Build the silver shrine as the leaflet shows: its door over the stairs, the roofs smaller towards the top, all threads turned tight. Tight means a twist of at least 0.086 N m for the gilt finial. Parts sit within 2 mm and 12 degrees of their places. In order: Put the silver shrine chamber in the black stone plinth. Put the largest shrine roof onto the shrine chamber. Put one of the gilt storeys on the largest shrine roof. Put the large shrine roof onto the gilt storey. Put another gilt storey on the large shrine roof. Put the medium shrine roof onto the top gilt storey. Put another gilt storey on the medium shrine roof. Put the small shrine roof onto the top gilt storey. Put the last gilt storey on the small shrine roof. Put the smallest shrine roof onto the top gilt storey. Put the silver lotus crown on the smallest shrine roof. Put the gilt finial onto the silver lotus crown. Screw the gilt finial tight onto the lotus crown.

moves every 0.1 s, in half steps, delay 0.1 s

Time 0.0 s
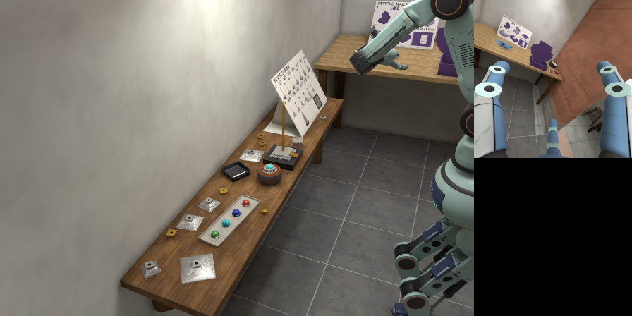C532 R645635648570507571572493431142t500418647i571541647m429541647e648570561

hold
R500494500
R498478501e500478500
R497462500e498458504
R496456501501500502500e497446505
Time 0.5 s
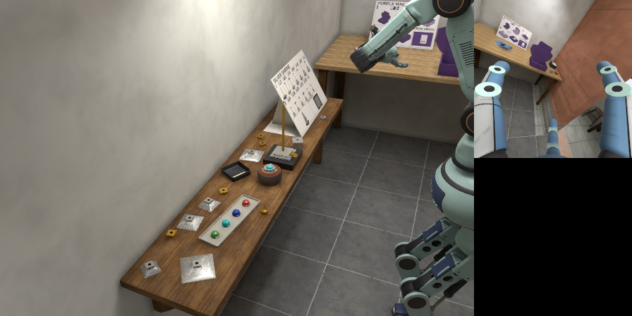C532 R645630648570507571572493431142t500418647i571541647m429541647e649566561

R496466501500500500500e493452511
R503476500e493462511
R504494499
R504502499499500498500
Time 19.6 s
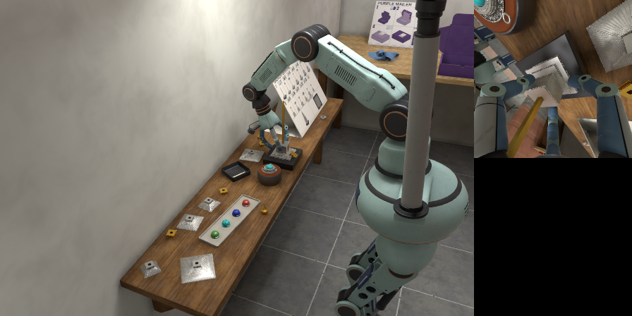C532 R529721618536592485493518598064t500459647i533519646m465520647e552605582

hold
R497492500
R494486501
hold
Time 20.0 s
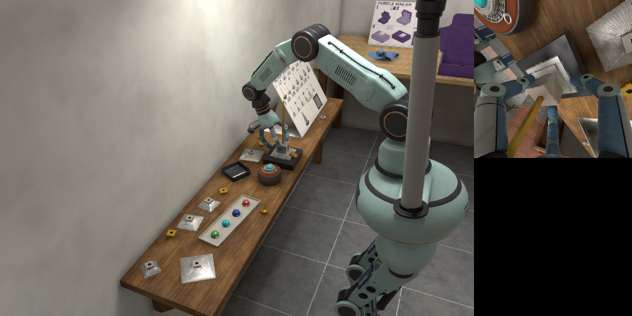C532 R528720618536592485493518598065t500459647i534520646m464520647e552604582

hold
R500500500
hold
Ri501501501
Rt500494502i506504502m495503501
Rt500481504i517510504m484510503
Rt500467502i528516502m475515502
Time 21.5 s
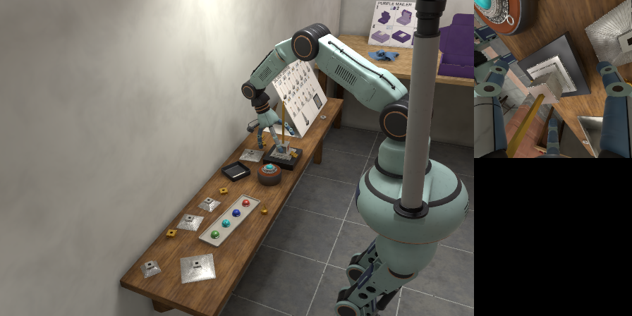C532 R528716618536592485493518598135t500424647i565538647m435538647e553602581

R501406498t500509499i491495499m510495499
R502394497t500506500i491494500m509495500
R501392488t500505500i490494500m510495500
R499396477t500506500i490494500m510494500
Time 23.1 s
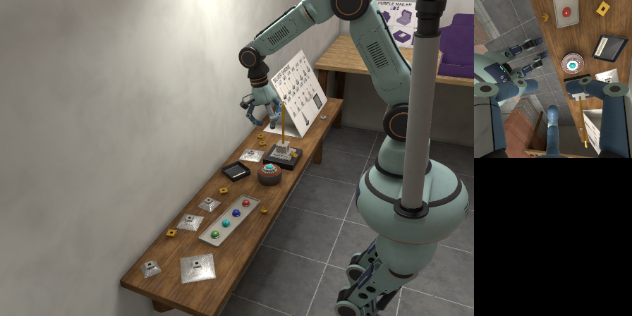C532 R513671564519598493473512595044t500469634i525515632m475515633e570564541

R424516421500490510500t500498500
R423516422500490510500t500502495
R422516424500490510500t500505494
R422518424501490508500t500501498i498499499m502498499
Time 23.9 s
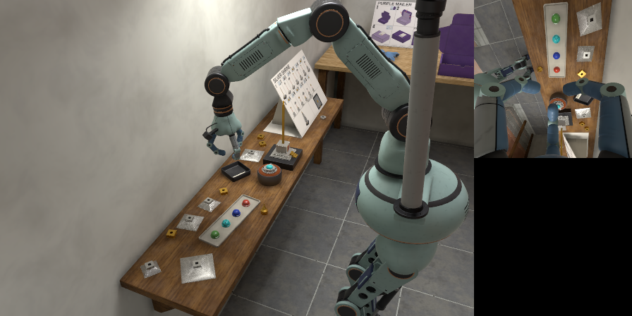C532 R479680526508600498456506590040t500471633i523513632m477513632e551576528

R442540413500490507500
R447544413501490506500
R454550413501490506500
R462554413501490506500
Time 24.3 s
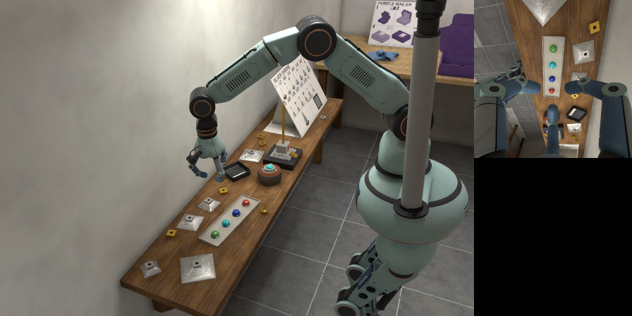C532 R468688510505600499450503587041t500471633i525514633m476514633e541586519

R466558411501490506500
R468560411499490504500
R470560412499490504500
R469560413499490504500
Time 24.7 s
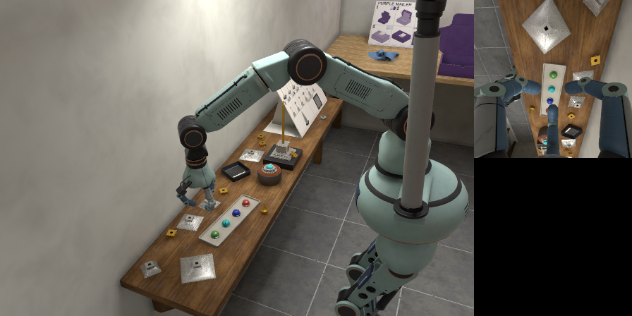C532 R460702488502600500443501582041t500471633i525514633m476514633e534600508

R469562413499490504500
R473564421500490503500
R481564447500492503500
R490560473499494502500
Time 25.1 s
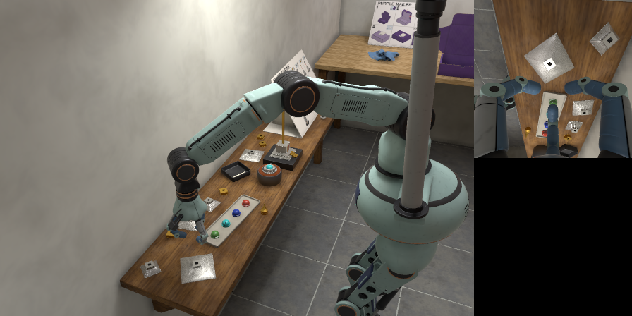C532 R455714472501600501437500578041t500471633i525514633m476514633e529618498

R496536492
hold
R499500502
hold
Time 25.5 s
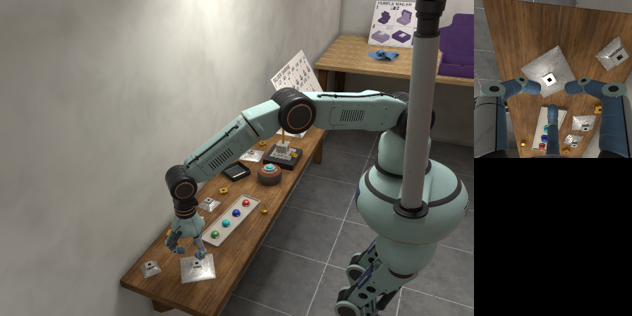C532 R454721470500600500436500577041t500471633i525514633m476514633e528621497

hold
R502522501
R503542500
R500548500
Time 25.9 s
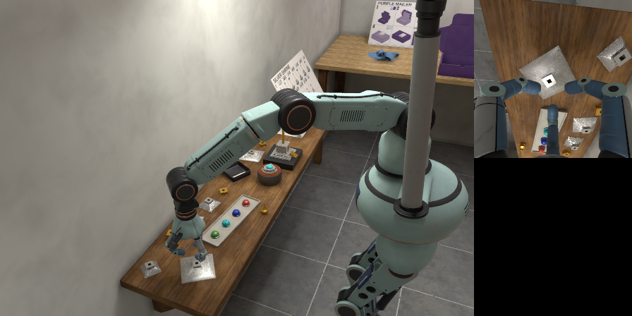C532 R454725470500600500436500577041t500471633i525514633m476514633e528624497

R500546500
R500536500
R500528500
R500522500
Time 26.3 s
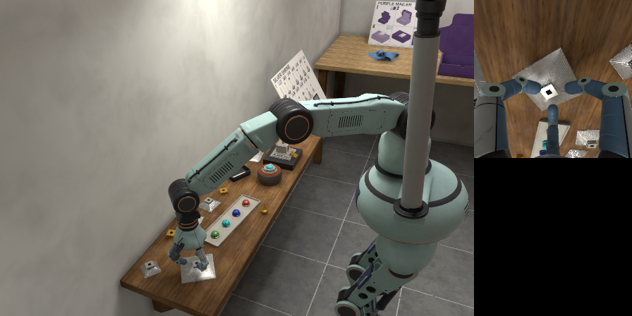C532 R454734470500600500436500577041t500471633i525514633m476514633e527630496

R500520500
hold
R500504500
hold
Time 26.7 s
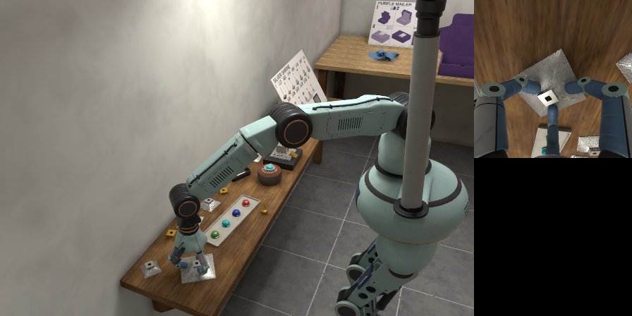C532 R454736470500600500436500577041t500471633i525514633m476514633e526632496

hold
Rt500506500i496498500m504498500
hold
Ri496498500m504498500
Rt500503500i496498500m504497500
Ri496498500m504497500
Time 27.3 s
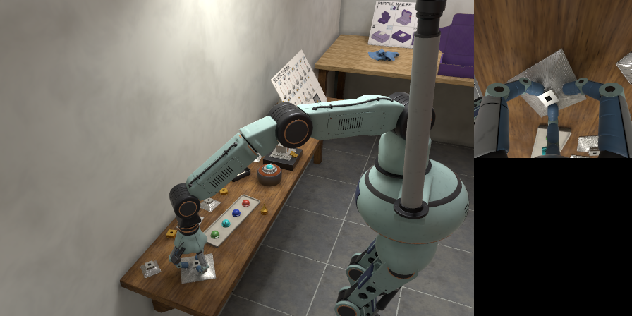C532 R454736470500600500436500577032t500477632i521512633m479512633e526632496

Rt500503500i496498500m504497500
Rt500498500i496497500m504498500
Ri496497500m500501500
Ri496497500
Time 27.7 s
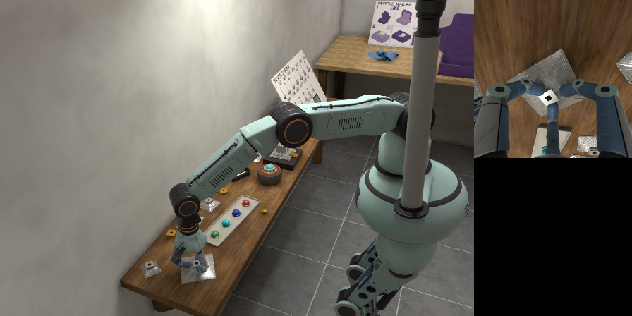C532 R454736470500600500436500577026t500476633i516509633m482510633e526632496

Ri495498500m499501500
Ri495498500
Ri495498500
Ri496497500
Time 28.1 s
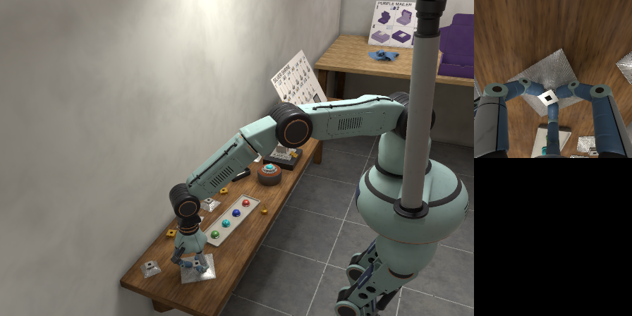C532 R454736470500600500436500577023t500476632i510506633m482511632e526632496

Ri496497500
Rt500503499i498499498m502499499
Rt500505498i497498496m505497497
Rt500506498i497498496
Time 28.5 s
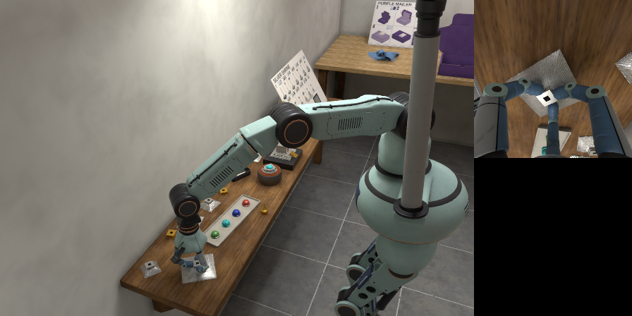C532 R454736470500600500436500577019t500477632i508504631m483511632e526632496

Rt500504499m504497498
R499498502t500503499i498499498m503497498
R499484502i499499499
R500468500m503497498
R500456500
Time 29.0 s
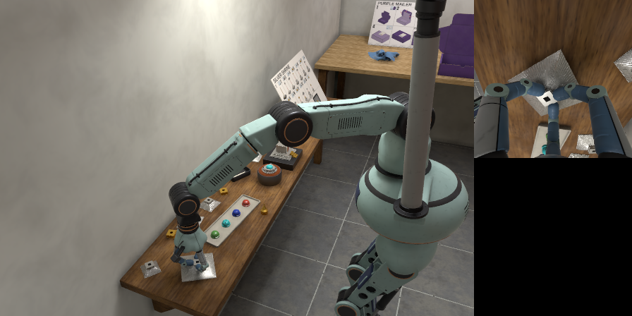C532 R454732470500600500436500577018t500478632i507504631m483511632e527629497

R500456500
R500470500i498499500
Rt500504498i498499499m504496497
hold
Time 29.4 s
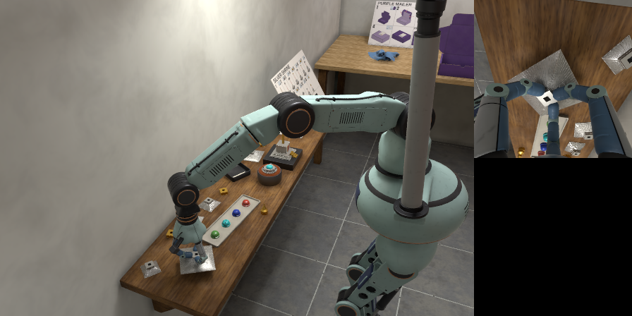C532 R454727470500600500436500577018t500478632i507504631m483511632e527625497

hold
R512486528
R525472558
R534462579
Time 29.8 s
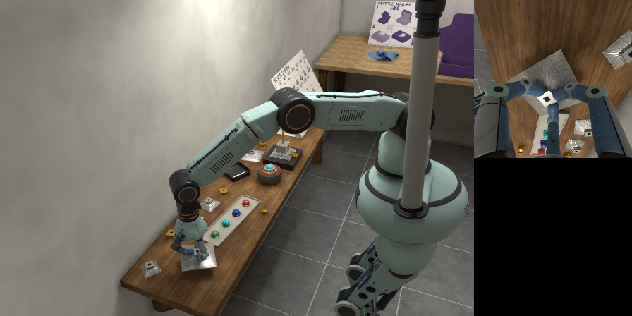C532 R457724476500600500436500577018t500478632i507504631m483511632e528617500

R538460587
R540458591500498497500
R540458591
R539458593501498498500i498500500
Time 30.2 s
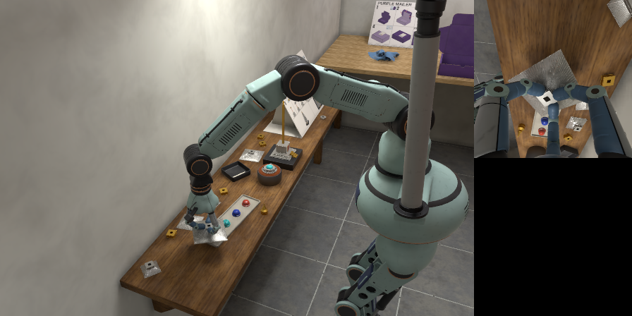C532 R465715496500600499435501576018t500478632i507504631m483511632e533600512

R539458593501498498500
R539460590
R538458591
R538458591501498496500
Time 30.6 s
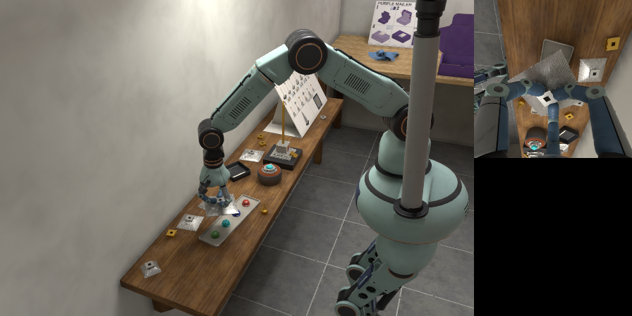C532 R474706516500600500435501576018t500478632i507505632m483511632e540587523

R539458590
R539460590
R539460590
R539458593501498498500
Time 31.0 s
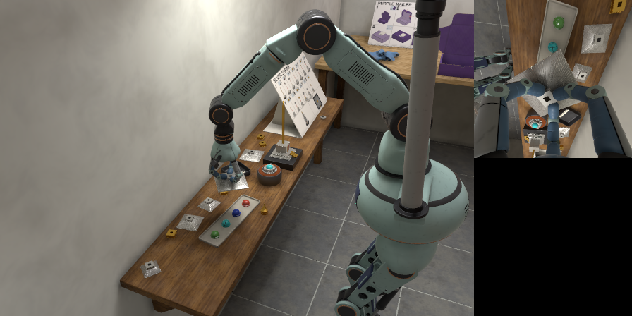C532 R482697536501600499434501575018t500478632i507505632m483511632e549578532

R539458590
R539458590500498497500
R539460590
R539458593
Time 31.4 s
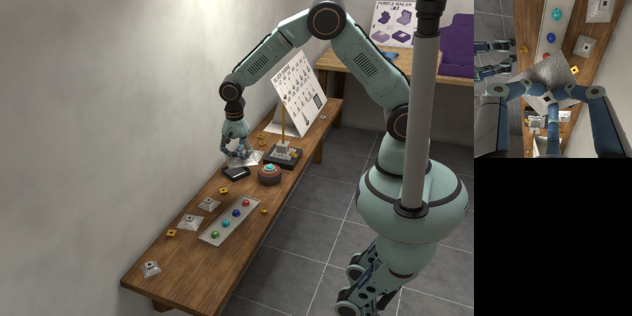C532 R491688556502600499433502574018t500478632i507505632m483511632e557572540

R539458593501498498500
R537460589
R537460589
R539460590502500497500
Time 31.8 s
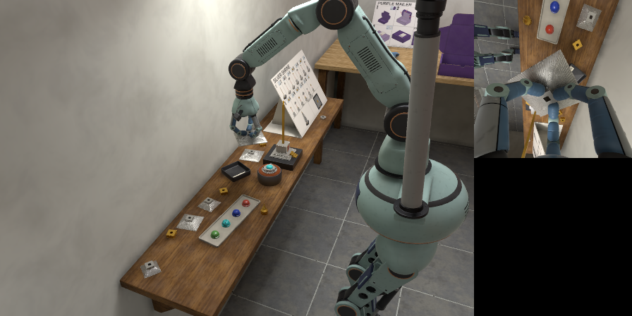C532 R500679576502600499432503573018t500478632i507505632m483511632e565568547

R539460590502498497500
R537458589
R539458590
R539458593500498497500
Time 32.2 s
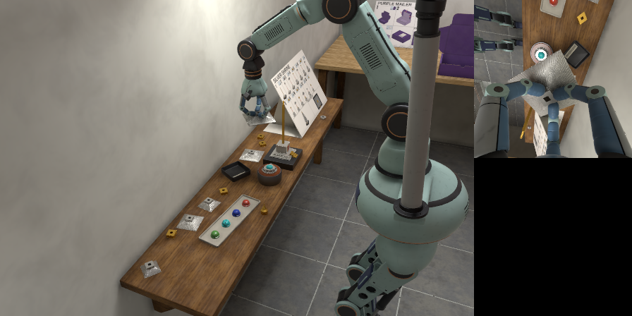C532 R509669598504600499431503573018t500478632i507505632m483511632e570567553

R539460590
R537460589
R537460589
R539462593501498498500t500505497i499499500m505496497
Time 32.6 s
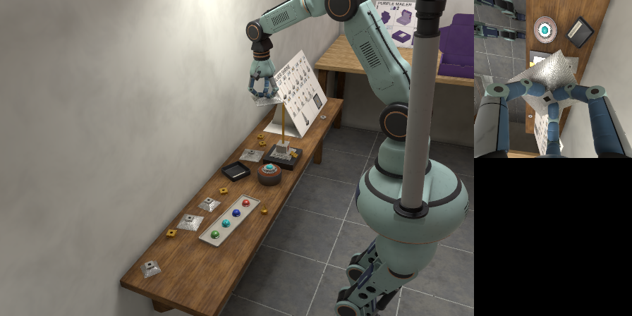C532 R517661615504600499431504572018t500478632i507505632m483511632e574568560

R539468593
R539482593501498498500
R537502586
R523528556
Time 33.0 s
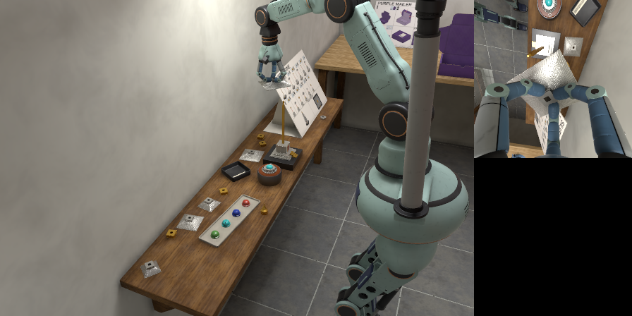C532 R525657635505600498430505571018t500478632i507505632m483511632e575573570

R510546524501500498500
R503534507
hold
hold
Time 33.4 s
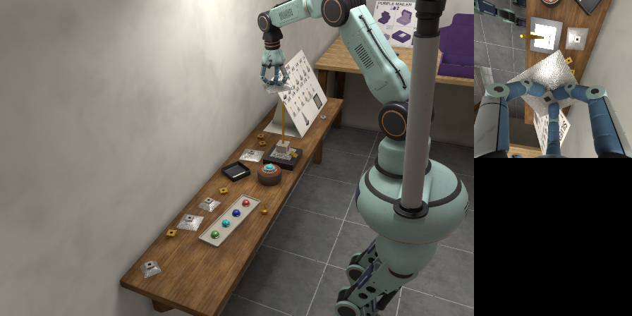C532 R527664639506600499430505571018t500478632i507505632m483511632e574575573

hold
hold
R504500474
R510500448502500501500
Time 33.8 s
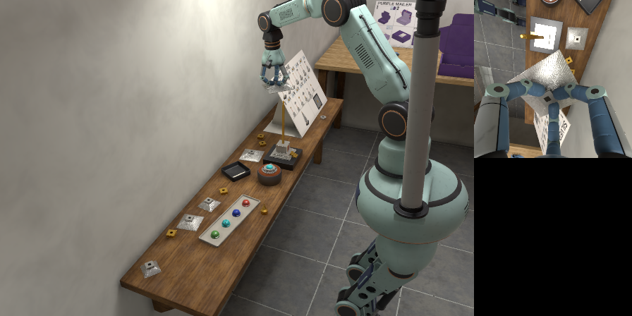C532 R527664637506600499430505571018t500478632i507505632m483511632e574574572

R512500435500500503500
R512502435
R511504437499500502500
R511504441500500503500
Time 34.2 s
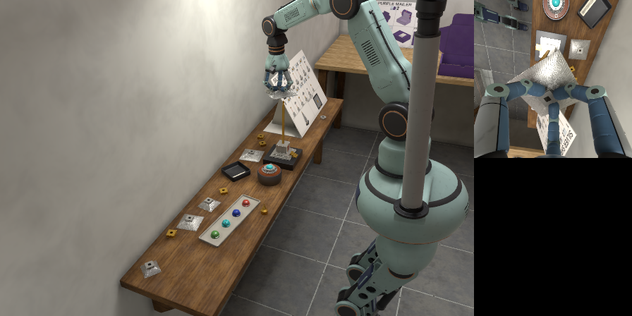C532 R530664623504600499430503571018t500478632i507505632m483511632e579566562

R508506454
R507508470
R502512487i498500499
R500514497
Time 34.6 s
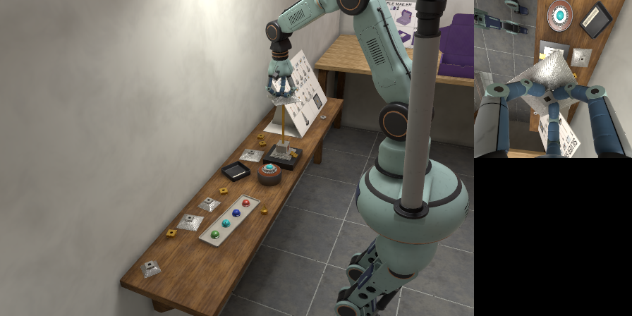C532 R531667615503600500430502571018t500478632i507505632m483511632e581563558

R500514500
R500514500
hold
hold
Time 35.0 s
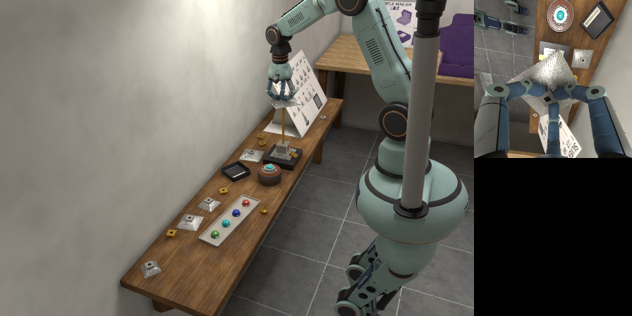C532 R531669615503600500430503571018t500478632i507505632m483512632e580564559

hold
R500506500
R500514500
R500516500
R500514500
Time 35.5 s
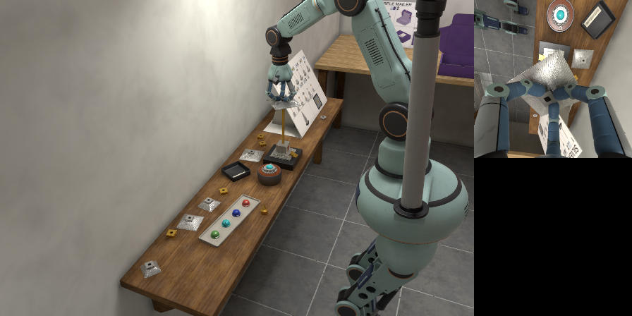C532 R531671615503600500430503571018t500478632i507505632m483512632e579565559

hold
R500502500
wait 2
Rt500502499i499500500m502497499
Rt500500501i499500500m501500500
Rt500498500i502501500m498501500
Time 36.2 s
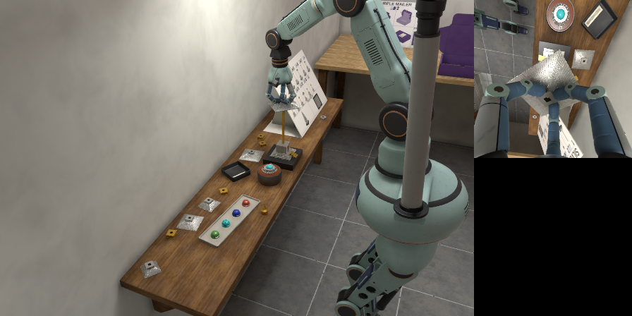C532 R531672615503600500430503571018t500478632i507505632m483512632e579565560

Rt500495500i504502500m496502500
Rt500490500i515508500m490505500
Ri519510500m489505500
Rt500496500i514507500m493502500
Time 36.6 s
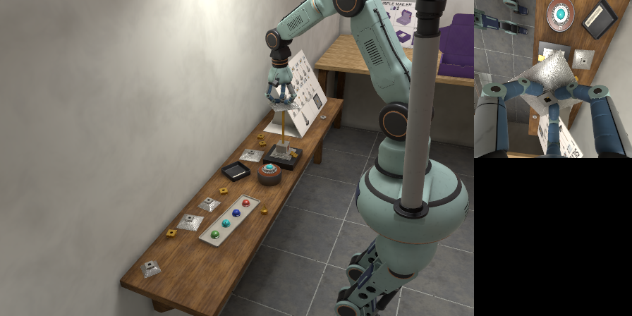C532 R531673615503600500430503571038t500470632i518511632m475516632e579565560

Rt500502501i506503501m500499501
R500492500
R500478500t500502500
R500476500m501499500
